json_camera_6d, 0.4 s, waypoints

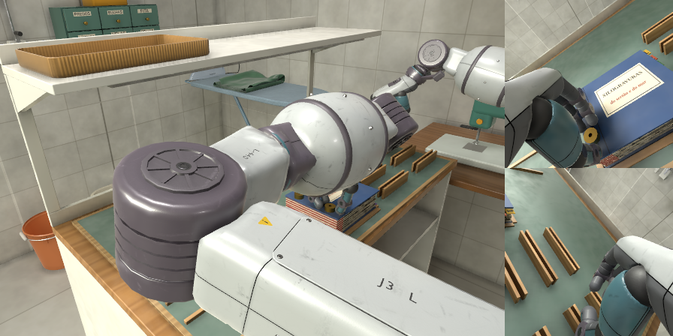R 422 -129 1165, 2 90 43, -97 -9 24, 14, tips 24 34 133, 26 82 135, 9 54 93. L 179 79 826, 3 90 44, 67 30 -67, 28, tips 21 -33 153, 34 -82 154, 9 -82 155. Base. Camera 519, -2 -90 -43
{"right": {"position": [0.422, -0.129, 1.165], "rotation": [-0.253, 0.424, -0.870, -0.967, -0.093, 0.236], "gripper": 0.014, "thumb": [0.024, 0.034, 0.133], "index": [0.026, 0.082, 0.135], "middle": [0.009, 0.054, 0.093]}, "left": {"position": [0.179, 0.079, 0.826], "rotation": [0.738, -0.318, 0.595, 0.674, 0.304, -0.673], "gripper": 0.028, "thumb": [0.021, -0.033, 0.153], "index": [0.034, -0.082, 0.154], "middle": [0.009, -0.082, 0.155]}, "base": [0.000, 0.000, 0.000]}

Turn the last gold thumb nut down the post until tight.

{"right": {"position": [0.422, -0.129, 1.166], "rotation": [-0.253, 0.423, -0.870, -0.967, -0.093, 0.236], "gripper": 0.014, "thumb": [0.025, 0.034, 0.133], "index": [0.026, 0.082, 0.135], "middle": [0.009, 0.054, 0.093]}, "left": {"position": [0.180, 0.081, 0.827], "rotation": [-0.014, -0.427, 0.904, 1.000, -0.023, 0.004], "gripper": 0.028, "thumb": [0.021, -0.033, 0.153], "index": [0.034, -0.083, 0.154], "middle": [0.009, -0.082, 0.155]}, "base": [0.000, 0.000, 0.000]}
